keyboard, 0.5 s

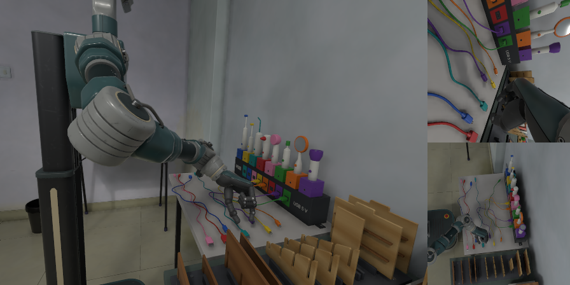R 106 304 537, 21 80 -56, 95 -3 33, 16, tips 15 25 124, 15 69 126, 6 43 74, -10 40 66, -22 39 60. Base. Camera 355, 1 17 99, 100 -6 0

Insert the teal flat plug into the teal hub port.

> d1 f15 s1 k1 q1 j1 x1
